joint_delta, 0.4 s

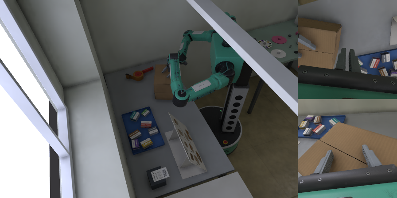R joints 55 44 -79 130 15 -52 57, 533 -37 223, 67 56 -48, 64 -77 0, 70. L joints 94 40 -83 123 98 -96 84, 451 123 334, 1 -1 -100, 0 100 -1, 8. Torso joints 693. Base. Camera 403 1485 1635, 13 -65 -75, -99 -11 -8

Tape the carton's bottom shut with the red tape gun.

R512423472490498467496500 L500501501500501501500501 B520485460
